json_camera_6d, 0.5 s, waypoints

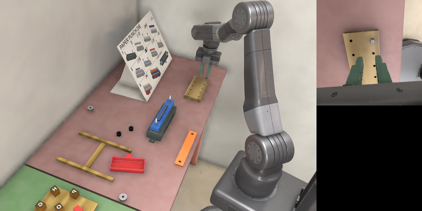R 225 -157 1486, -8 76 64, 93 29 -24, 22. Base. Camera 908, 7 -76 -65
{"arm": {"position": [0.225, -0.157, 1.486], "rotation": [0.367, -0.577, 0.729, 0.927, 0.291, -0.236], "gripper": 0.022}, "base": [0.000, 0.000, 0.000]}

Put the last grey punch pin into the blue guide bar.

{"arm": {"position": [0.246, -0.167, 1.514], "rotation": [0.368, -0.585, 0.723, 0.927, 0.290, -0.237], "gripper": 0.022}, "base": [0.000, 0.000, 0.000]}
